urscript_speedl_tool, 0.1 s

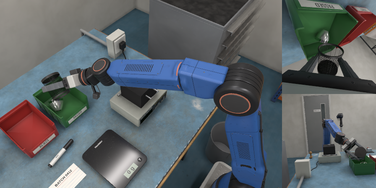R -387 765 644, -91 42 7, -33 -59 -74, 78. Camera 893, 0 78 62, 100 0 0

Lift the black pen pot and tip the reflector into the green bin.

speedl(in_tool([-0.027, 0.066, -0.103, -0.08, 0.08, 0.36]), a=5)
rq_move(118)
